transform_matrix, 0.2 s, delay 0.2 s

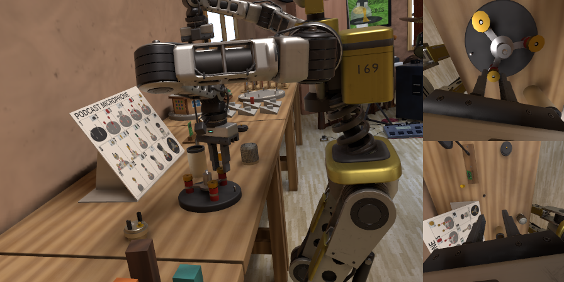R 441 -322 1146, 1 -5 -100, -99 -17 0, 37. L 308 64 890, 0 0 -100, 91 -41 0, 26. Base. Camera 29 1023 1256, 28 -92 -28, -96 -26 -13
right matrix: 0.167 -0.986 0.012 0.441 -0.984 -0.167 -0.055 -0.322 0.056 -0.003 -0.998 1.146; gripper: 0.037
left matrix: 0.412 0.911 0.001 0.308 0.911 -0.412 0.001 0.064 0.001 0.001 -1.000 0.890; gripper: 0.026
base: 0.000 0.000 0.000

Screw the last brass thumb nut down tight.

left matrix: 0.503 0.864 0.001 0.308 0.864 -0.503 0.000 0.064 0.001 0.001 -1.000 0.889; gripper: 0.016
